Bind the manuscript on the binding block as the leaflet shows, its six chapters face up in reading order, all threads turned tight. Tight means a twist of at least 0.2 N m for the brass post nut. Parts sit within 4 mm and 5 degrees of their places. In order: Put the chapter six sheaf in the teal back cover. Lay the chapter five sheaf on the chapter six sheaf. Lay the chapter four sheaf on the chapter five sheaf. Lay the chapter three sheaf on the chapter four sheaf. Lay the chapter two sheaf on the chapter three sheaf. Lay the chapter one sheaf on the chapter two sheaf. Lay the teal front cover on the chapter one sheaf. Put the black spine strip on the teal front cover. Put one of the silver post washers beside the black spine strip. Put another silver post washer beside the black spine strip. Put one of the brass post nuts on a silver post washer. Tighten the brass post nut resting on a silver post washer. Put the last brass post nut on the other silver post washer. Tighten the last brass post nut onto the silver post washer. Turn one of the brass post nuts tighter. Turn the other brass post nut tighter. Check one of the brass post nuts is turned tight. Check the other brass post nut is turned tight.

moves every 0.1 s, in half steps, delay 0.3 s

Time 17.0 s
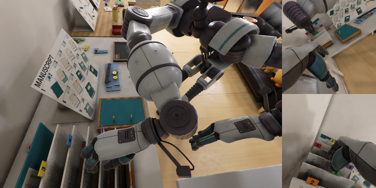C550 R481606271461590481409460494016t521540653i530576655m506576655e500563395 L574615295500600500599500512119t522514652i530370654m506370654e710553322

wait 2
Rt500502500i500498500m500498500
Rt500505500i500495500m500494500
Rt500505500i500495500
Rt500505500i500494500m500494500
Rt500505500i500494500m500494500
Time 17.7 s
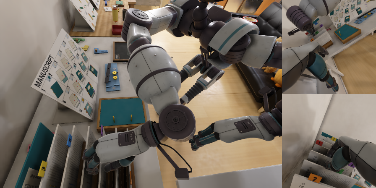C550 R481609271461590481409460494015t521541653i530576655m506576655e500564395 L574615295500600500599500512119t522514652i530370654m506370654e710553322

Rt500499500i500494500m500499500
Rt501504499i500497499m500498499
Rt501513496i500493497m500496497
Rt502521492i500489494m500493496
Rt502522491i499488494
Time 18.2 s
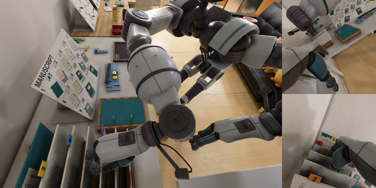C550 R481609271461590481409460494004t521544654i530568656m506569656e500564395 L574615295500600500599500512119t522514652i530370654m506370654e710553322

Rt502521492i499487494m501492496
Ri499487495
R500500500501500502500
hold
hold
R498488501500500494500
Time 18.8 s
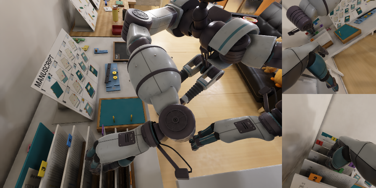C550 R481609271462590481409460494000t521547653i530568654m506568654e500564395 L574615295500600500599500512119t522514652i530370654m506370654e710553322

R496474501502498487500
R494462502503498482500
R496454501502496479500
R496440499502496479500
R496430499501498483500
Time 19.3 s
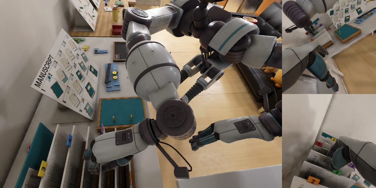C550 R481606271467593482406466493000t521547653i530568654m506568654e500563395 L574615295500600500599500512119t522514652i530370654m506370654e710553322

R500418500501498489500
R501406504501500496500
R499398519499502496500
R501400537497504497500e493430531
R497410559494506493500e470430553
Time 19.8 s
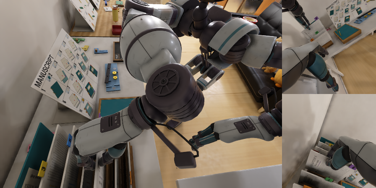C550 R481588271482597483402480490000t521547653i530567654m506567654e500555397 L574615295500600500599500512119t522514652i530370654m506370654e710553322

R498424578490508488500e454430570
R495458589486514481500e437450583
R494488593482518476500e433462589
R494510592483520472500e431484589
R496516591483522472500
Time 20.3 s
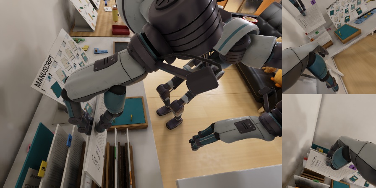C550 R481565285487597478401486497000t521547653i530567654m506567654e495538407 L574615295500600500599500512119t522514652i530370654m506370654e710553322

R495518589483522472500
R495518589483520472500
R495518589481520472500
R498520590481520472500
R498520590483520472500
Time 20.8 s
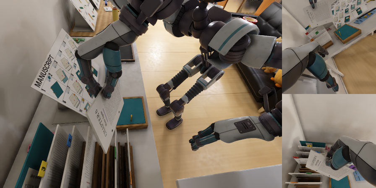C550 R481567309504592461402511516000t521547653i530567654m506567654e476535431 L574615295500600500599500512119t522514652i530370654m506370654e710553322

R497520588483520470500
R497520588483520470500
R498520590483520472500t503521492m500494498
R500520590481520472500
R498522586481520472500
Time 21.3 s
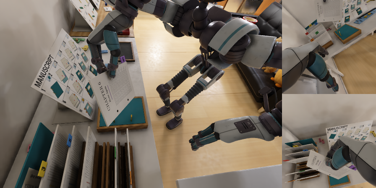C550 R481571332516580443413539529000t521547653i530566654m506567654e461546456 L574615295500600500599500512119t522514652i530370654m506370654e710553322

R498528576481520472500e481550589
R500534563481520472500
R500544548481520472500
R500552535481520472500
R500554529481520472500e495582552
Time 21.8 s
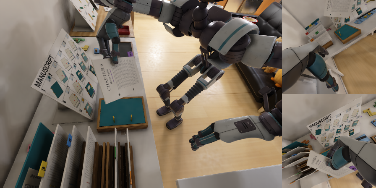C550 R481576354521564426431564535000t521547653i530566654m506567654e452560481 L574615295500600500599500512119t522514652i530370654m506370654e710553322

R500554527481520472500
R500554527481520472500
R502552529480520475500
R502552529480520475500
R504554528480520475500
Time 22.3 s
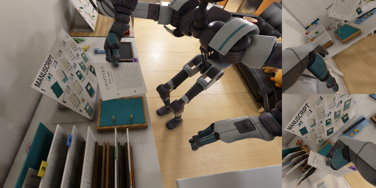C550 R481589362519544412457584533000t521547653i530566654m506567654e450579498 L574615295500600500599500512119t522514652i530370654m506370654e710553322

R502554527480520475500
R502552527480520475500
R503550524482518474500
R504550522483516478500e523542558
R503552518487512483500e522538548
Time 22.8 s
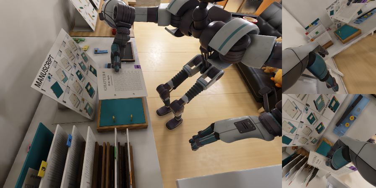C550 R481603369507522403487597521000t521547653i530566654m506567654e454600518 L574615295500600500599500512119t522514652i530370654m506370654e710553322

R502556514490508488500e522540539
R500552508
R501542502498502499500
R500524500
hold
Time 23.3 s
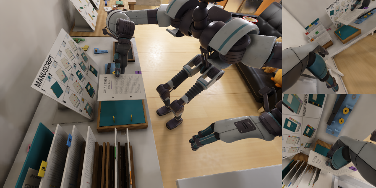C550 R481616373499511401502599511000t521547653i530566654m506567654e459609528 L574615295500600500599500512119t522514652i530370654m506370654e710553322

hold
hold
R500500500504498499500
R499500498508498500500
R499500496509498502500
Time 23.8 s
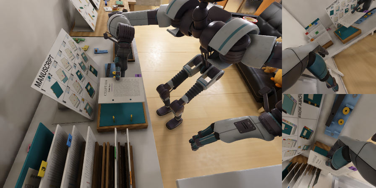C550 R481620374499511401502599510000t521547653i530566654m506567654e461613530 L574615295500600500599500512119t522514652i530370654m506370654e710553322

R499500496509496502500
R499500498t502522492i500490496
hold
hold
hold
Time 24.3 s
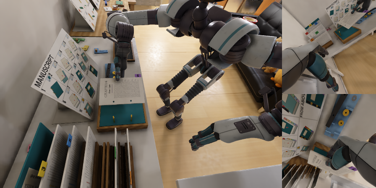C550 R481620373501517402501598517000t521547653i530566654m506567654e459610527 L574615295500600500599500512119t522514652i530370654m506370654e710553322

R501500477
R503502453
R505502440e484506434
R505502438e486502433
R505502448
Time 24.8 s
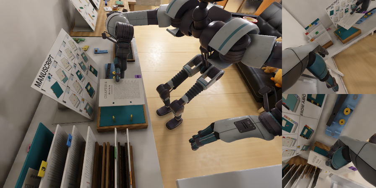C550 R481620370501517402501598517000t521547653i530566654m506567654e459611525 L574615295500600500599500512119t522514652i530370654m506370654e710553322

R504506463
R503506480
hold
hold
hold
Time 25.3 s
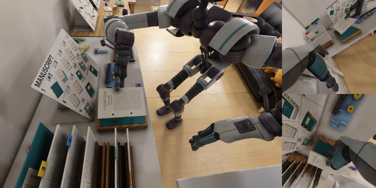C550 R482622356501518402501598518000t521547653i530566654m506567654e456613508 L574615295500600500599500512119t522514652i530370654m506370654e710553322

hold
R500504500
R500510500
R500514500
R500514500
R500512500
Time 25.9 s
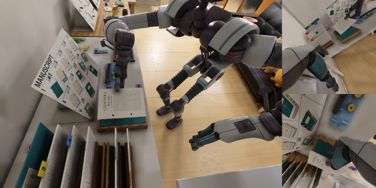C550 R482622356501518402501598518000t521547653i530566654m506567654e456613508 L574615295500600500599500512119t522514652i530370654m506370654e710553322

R500512500502500499500
R501512498508500500500
R501512498511498501500
R501512496511500501500
R499510496509500502500
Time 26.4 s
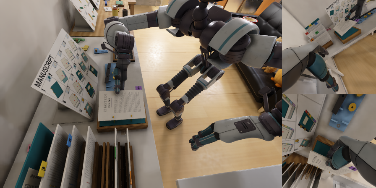C550 R482626356501518402501598518000t521547653i530566654m506567654e456615508 L574615295500600500599500512119t522514652i530370654m506370654e710553322

R499506498506500500500
hold
hold
hold
Rt501512496i499495498m500497499
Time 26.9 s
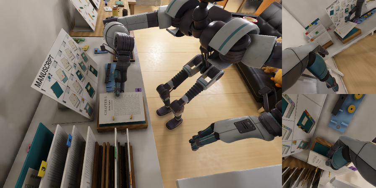C550 R482629355502526404500596526000t521547653i530566654m506567654e455614504 L574615295500600500599500512119t522514652i530370654m506370654e710553322

Rt500501500i500499500m500499500
R501504502511500501500t500499500i500501500m500501500
R501508502524500503500
R501506502530500504500t500500499i500501499m500501499
R501504504532500503500t500499500i500501500m500501500e487456448
R500502506532500503500t500495500i500505500m500505500
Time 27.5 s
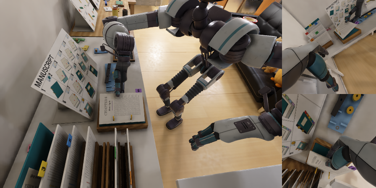C550 R482630356501534406499594534004t521544653i530568654m506569655e454611500 L574615295500600500599500512119t522514652i530370654m506370654e710553322

R498502507530500504500i500507500m500507500
R499502511528500504500i500508500m500505500
R498502513524500503500t501499500i499506501
R499500517520500503500i499502501
R498498521517502501500i500499501
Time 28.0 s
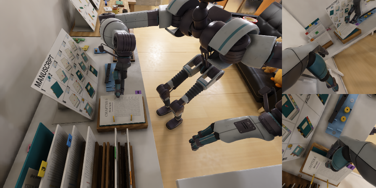C550 R482632358500557418497582557014t521540653i530574654m506575654e452603490 L574615295500600500599500512119t522514652i530370654m506370654e710553322

R497494524515502502500
R496490522515500502500i500498500
R497486518511500501500
R500486513506500500500
R500492508504500501500
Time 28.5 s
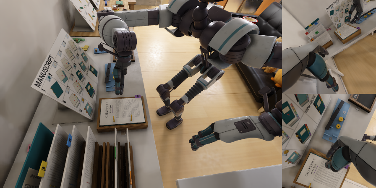C550 R481632364498570428495572570016t522540653i530576655m506576655e451597485 L574615295500600500599500512119t522514652i530370654m506370654e710553322

hold
hold
hold
R497488490503494503500
R496474480507488508500
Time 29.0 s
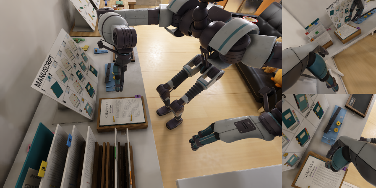C550 R481630367498573432495568573016t522540653i530576655m506576655e451594485 L574615295500600500599500512119t522514652i530370654m506370654e710553322

R496464472510484514500e500452456
R492460467511480516500e501428456
R491452463511476517500e505398455
R491446461514476519500e511382453
R492444459515474521500e518388449
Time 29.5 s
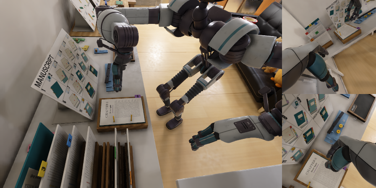C550 R480625362499577436483563575016t522540653i530576655m506576655e451588479 L574615295500600500599500512119t522514652i530370654m506370654e710553322

R491442457515474521500e524394447
R491444457515474521500e529400452
R489444457515474521500e535398456
R492446459515474521500e538416451
R492444459515474521500
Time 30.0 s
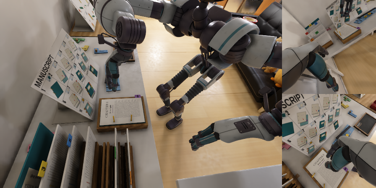C550 R478611352499584446455548575016t522540653i530576655m506576655e454560466 L574615295500600500599500512119t522514652i530370654m506370654e710553322

R492446459515474521500
R491446457515474523500
R491448455513474521500
R492452450513474521500
R488462439513474521500
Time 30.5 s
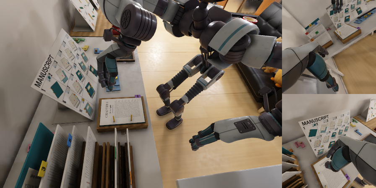C550 R475596341495591458429526566016t522540653i530576655m506576655e463540454 L574615295500600500599500512119t522514652i530370654m506370654e710553322

R486476425515474521500
R483486413515474521500
R481492408513474523500
R481494408511474524500e536514431
R481492408511474522500e523546431
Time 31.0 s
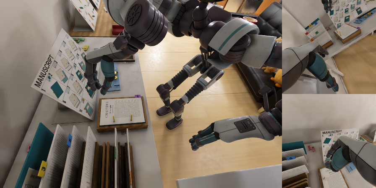C550 R471586325487594469412503548016t522540653i530576655m506576655e473531440 L574615295500600500599500512119t522514652i530370654m506370654e710553322

R479496408513474521500e521562429
R478498406513474521500e530550433
R480496406511472522500e533544436
R483494409511472522500e536540439
R483500415511474522500e538536445
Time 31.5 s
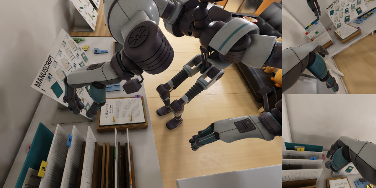C550 R465584300475594478405481524016t522540653i530576655m506576655e483538421 L574615295500600500599500512119t522514652i530370654m506370654e710553322

R483506422508476521500e534538452
R486526439505482515500e520548463
R492544459503488510500e508548479
R496548478500492506500
R496540493
